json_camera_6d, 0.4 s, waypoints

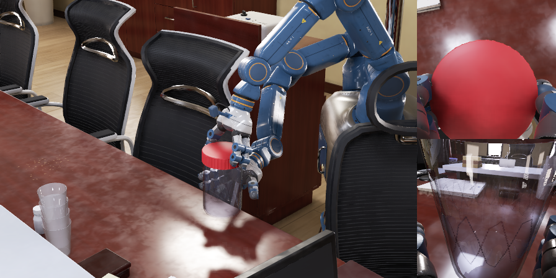R 53 127 1645, -54 45 -71, -84 -20 51, 115, tips 0 -80 111, 15 76 115, -15 76 115. L 40 30 1590, -34 93 12, -59 -31 75, 102, tips 0 61 118, 16 -62 117, -16 -65 119. Camera 873, -2 -92 -40
{"right": {"position": [0.053, 0.127, 1.645], "rotation": [-0.082, -0.870, -0.486, -0.839, -0.203, 0.505], "gripper": 0.115, "thumb": [0.000, -0.080, 0.111], "index": [0.015, 0.076, 0.115], "middle": [-0.015, 0.076, 0.115]}, "left": {"position": [0.040, 0.030, 1.590], "rotation": [-0.731, -0.187, -0.656, -0.589, -0.312, 0.745], "gripper": 0.102, "thumb": [0.000, 0.061, 0.118], "index": [0.016, -0.062, 0.117], "middle": [-0.016, -0.065, 0.119]}}

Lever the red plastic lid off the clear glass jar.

{"right": {"position": [0.046, 0.132, 1.636], "rotation": [-0.083, -0.870, -0.486, -0.839, -0.202, 0.506], "gripper": 0.115, "thumb": [0.000, -0.079, 0.111], "index": [0.015, 0.080, 0.112], "middle": [-0.015, 0.080, 0.112]}, "left": {"position": [0.040, 0.030, 1.590], "rotation": [-0.731, -0.187, -0.656, -0.589, -0.312, 0.746], "gripper": 0.088, "thumb": [0.000, 0.040, 0.120], "index": [0.013, -0.037, 0.119], "middle": [-0.014, -0.054, 0.122]}}
